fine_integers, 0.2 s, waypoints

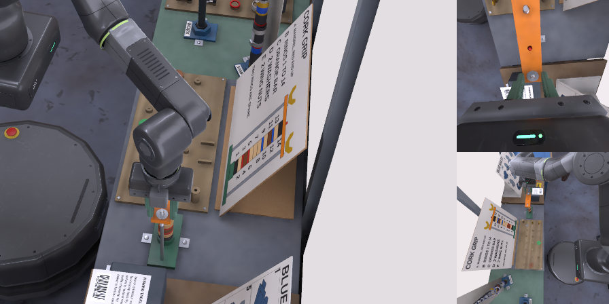R 567 -427 194, 1 0 -100, 100 9 1, 32. Base. Camera 753 -1185 1402, -6 61 -79, 98 18 7
56719,-42672,19366,21165,23112,77,3216,0,0,0

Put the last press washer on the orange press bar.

56777,-42338,20849,21168,23116,76,3216,19,9,-4
